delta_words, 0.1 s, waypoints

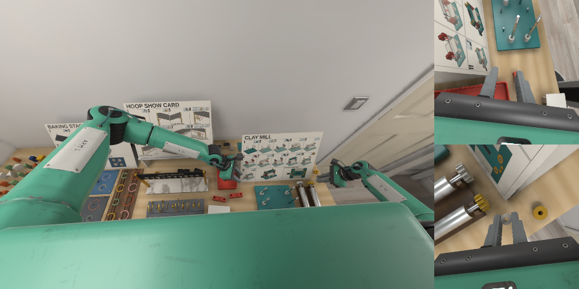R 586 793 317, -37 91 17, 40 -1 92, 17. L 109 683 283, 61 78 -15, -24 1 -97, 30. Base. Camera 835, 0 82 58, 100 0 0

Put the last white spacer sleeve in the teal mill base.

R left 4 up 22 near 3 tipleft 1 close 17 L right 0 tipaway 0 B500500500
